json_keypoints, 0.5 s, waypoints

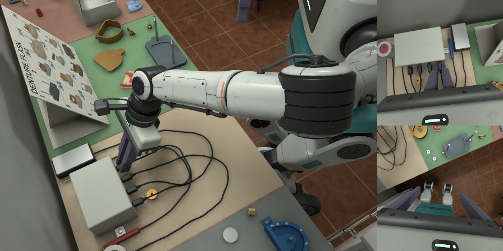R 304 -2 1041, 0 0 -100, 0 -100 0, 128. L 577 358 833, 36 23 -90, 52 -85 -1, 12. Camera 387 670 1501, 5 -54 -84, -100 -6 -2
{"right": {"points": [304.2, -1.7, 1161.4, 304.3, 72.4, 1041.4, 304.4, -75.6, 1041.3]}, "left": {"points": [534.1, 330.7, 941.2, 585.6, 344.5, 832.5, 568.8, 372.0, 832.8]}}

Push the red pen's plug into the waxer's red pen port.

{"right": {"points": [305.2, -1.2, 1161.0, 305.3, 72.8, 1041.1, 305.1, -75.2, 1041.0]}, "left": {"points": [543.3, 337.2, 941.4, 594.9, 357.4, 834.5, 584.4, 374.6, 834.5]}}
